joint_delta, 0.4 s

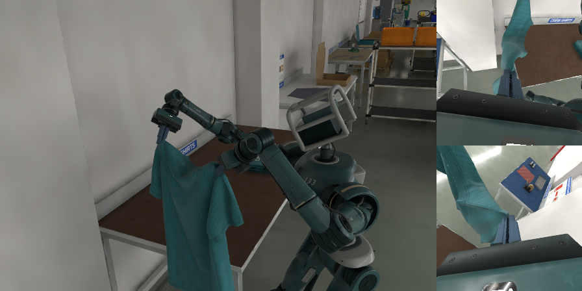R joints 112 33 -63 47 -69 88 -77, 611 -205 1339, 42 68 -60, 83 -1 56, 3. L joints 113 43 -62 90 -66 83 -4, 464 110 1334, 37 -66 -65, -89 -45 -5, 3. Torso joints 385. Base. Camera 735 1124 1829, -24 -90 -37, -96 27 -5

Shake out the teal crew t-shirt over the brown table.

R505498496495503501498497 L503498500496501503500502 T494 B500500500
